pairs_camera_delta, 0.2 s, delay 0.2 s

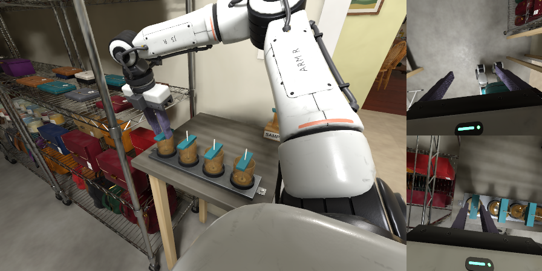R -128 -10 581, 14 70 70, 87 26 -43, 34. L -378 101 -56, 0 85 52, 49 -45 75, 128. Base. Head -61 31. Camera 387, 0 -86 -52

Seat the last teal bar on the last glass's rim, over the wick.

R: position x=-1 y=-44 z=-26 | L: position x=+0 y=+0 z=+0 | base forward=+0 left=+0 turn_left=+0.0
